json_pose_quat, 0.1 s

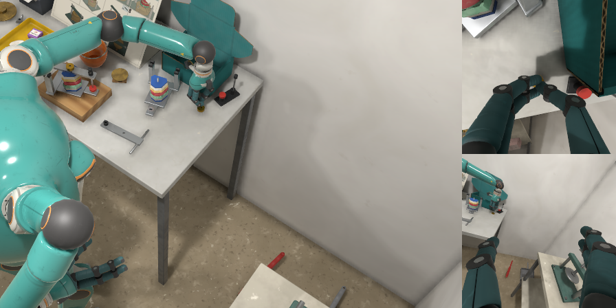R 155 -370 347, 90 42 -9, 40 -76 52, 126, tips 0 -75 146, 12 74 147, -12 74 147. L 583 240 45, 1 1 -100, 94 35 1, 0, tips 0 4 144, 12 -4 146, -12 -4 146. Base. Camera 143 -971 1629, 25 51 -83, 95 -31 10
{"right": {"position": [0.155, -0.370, 0.347], "rotation": [0.038, 0.652, 0.347, 0.673], "gripper": 0.126, "thumb": [0.000, -0.075, 0.146], "index": [0.012, 0.074, 0.147], "middle": [-0.012, 0.074, 0.147]}, "left": {"position": [0.583, 0.240, 0.045], "rotation": [0.003, 0.571, 0.821, 0.006], "gripper": 0.000, "thumb": [0.000, 0.004, 0.144], "index": [0.012, -0.004, 0.146], "middle": [-0.012, -0.004, 0.146]}, "base": [0.000, 0.000, 0.000]}

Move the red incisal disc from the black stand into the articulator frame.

{"left": {"position": [0.583, 0.240, 0.056], "thumb": [0.000, 0.003, 0.144], "index": [0.012, -0.003, 0.146], "middle": [-0.012, -0.003, 0.146]}}
